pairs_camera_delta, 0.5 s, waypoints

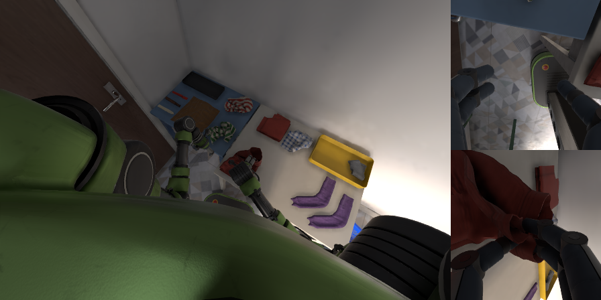R 137 54 801, 44 -40 80, 32 -76 -56, 0, tips 0 -11 142, 12 4 146, -12 1 145. L -126 5 879, -2 38 92, 88 44 -17, 75, tips 0 47 146, 12 -45 146, -12 -45 147. Base. Camera 1670, 0 -39 -92

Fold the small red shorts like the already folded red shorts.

R: position x=-19 y=+34 z=+14 rotation rx=+3.4 ry=+2.3 rz=-1.0 thumb thumb_x=+0 thumb_y=+23 thumb_z=-13 index index_x=+0 index_y=-22 index_z=-13 middle middle_x=+0 middle_y=-20 middle_z=-12 | L: position x=+0 y=+0 z=+0 grip=+1 thumb thumb_x=+0 thumb_y=+0 thumb_z=+0 index index_x=+0 index_y=+0 index_z=+0 middle middle_x=+0 middle_y=+0 middle_z=+0
